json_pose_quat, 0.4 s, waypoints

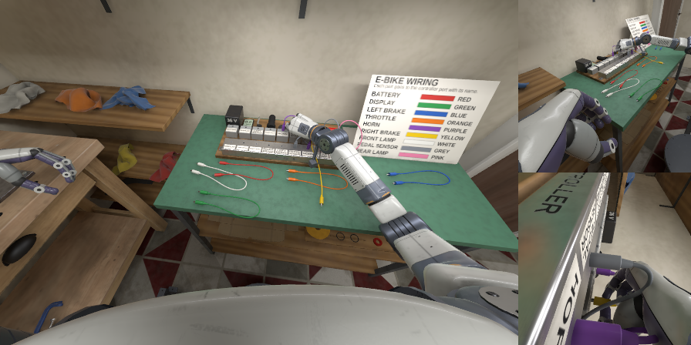R 729 -194 74, 86 -17 -48, 30 93 22, 1, tips 14 35 106, 19 56 109, 7 45 63, -10 44 56, -22 42 51. L 389 479 183, -25 -49 -84, -75 64 -15, 24, tips 15 -28 124, 21 -66 125, 4 -66 125, -12 -67 122, -27 -69 109. Base. Camera 123 -3 538, 61 -3 -79, -5 -100 0
{"right": {"position": [0.729, -0.194, 0.074], "rotation": [0.507, 0.189, 0.841, 0.014], "gripper": 0.001, "thumb": [0.014, 0.035, 0.106], "index": [0.019, 0.056, 0.109], "middle": [0.007, 0.045, 0.063], "ring": [-0.010, 0.044, 0.056], "little": [-0.022, 0.042, 0.051]}, "left": {"position": [0.389, 0.479, 0.183], "rotation": [0.220, 0.381, -0.879, 0.183], "gripper": 0.024, "thumb": [0.015, -0.028, 0.124], "index": [0.021, -0.066, 0.125], "middle": [0.004, -0.066, 0.125], "ring": [-0.012, -0.067, 0.122], "little": [-0.027, -0.069, 0.109]}, "base": [0.000, 0.000, 0.000]}

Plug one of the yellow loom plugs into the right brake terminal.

{"right": {"position": [0.728, -0.194, 0.061], "rotation": [0.505, 0.189, 0.842, 0.013], "gripper": 0.000, "thumb": [0.020, 0.055, 0.093], "index": [0.023, 0.035, 0.094], "little": [-0.021, 0.042, 0.051]}, "left": {"position": [0.390, 0.479, 0.183], "rotation": [0.220, 0.381, -0.879, 0.182], "gripper": 0.023}}
